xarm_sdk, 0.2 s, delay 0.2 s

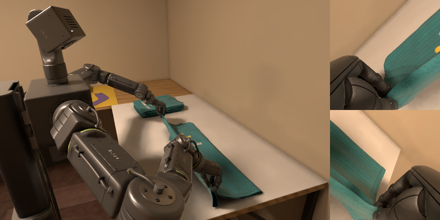R 438 -299 100, 9 -2 -100, 98 -20 9, 0, tips 12 32 105, 18 44 106, 6 45 106, -11 39 103, -23 40 92. L 567 323 96, 9 -2 -100, -98 19 -9, 0, tips 14 -32 105, 18 -45 106, 7 -44 106, -10 -39 102, -23 -40 92. Base. Camera 57 -748 601, 41 83 -37, 89 -46 -5
right.set_servo_cartesian([437.7, -298.9, 99.8, 174.8, 0.1, 78.5])
right.set_gripper_position(0)
right.move_thumb(12.4, 32.1, 105.4)
right.move_index(17.6, 44.0, 106.0)
right.move_middle(5.7, 45.1, 106.4)
right.move_ring(-11.0, 38.5, 102.5)
right.move_little(-22.8, 40.2, 92.0)
left.set_servo_cartesian([566.6, 322.6, 95.7, -175.0, 0.1, -101.0])
left.set_gripper_position(1)
left.move_thumb(13.5, -31.8, 105.4)
left.move_index(18.2, -44.8, 106.2)
left.move_middle(7.4, -44.1, 106.1)
left.move_ring(-10.4, -38.8, 102.3)
left.move_little(-23.2, -40.0, 91.9)
base.move(0.0, 0.0, 0.0)

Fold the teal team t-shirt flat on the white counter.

right.set_servo_cartesian([409.1, -294.2, 74.1, 176.4, -0.1, 78.5])
right.move_thumb(16.7, 67.3, 85.9)
right.move_index(15.3, 25.0, 96.7)
right.move_middle(4.3, 33.1, 100.0)
right.move_ring(-10.9, 38.8, 102.1)
right.move_little(-23.5, 40.9, 91.9)
left.set_servo_cartesian([541.0, 327.4, 72.4, -176.6, 0.2, -101.0])
left.set_gripper_position(0)
left.move_thumb(17.5, -65.9, 87.3)
left.move_index(15.9, -25.8, 97.0)
left.move_middle(4.5, -33.3, 100.6)
left.move_ring(-10.0, -38.3, 101.6)
left.move_little(-22.7, -40.2, 91.8)
